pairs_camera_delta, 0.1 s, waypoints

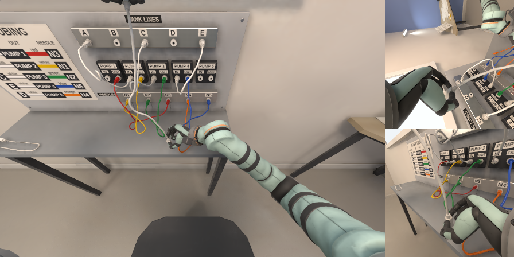R -94 50 476, -70 60 38, -34 -75 57, 4, tips 14 27 90, 15 49 91, 6 37 61. L -110 -215 218, -14 -20 97, -98 13 -11, 4, tips 14 -27 90, 15 -49 92, 6 -38 52. Base. Head 0 43. Camera 1367, 0 -64 -77

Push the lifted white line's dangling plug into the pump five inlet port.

R: position x=+1 y=-1 z=+0 grip=-4 thumb thumb_x=+2 thumb_y=+12 thumb_z=-6 index index_x=+2 index_y=-11 index_z=-6 middle middle_x=+0 middle_y=+0 middle_z=-3 | L: position x=+0 y=+0 z=+0 grip=-4 thumb thumb_x=+0 thumb_y=-6 thumb_z=-3 index index_x=+1 index_y=+6 index_z=-3 middle middle_x=+0 middle_y=+0 middle_z=+0 | base forward=+0 left=+0 turn_left=+0.0 | head pan=+0.1 tilt=-0.2
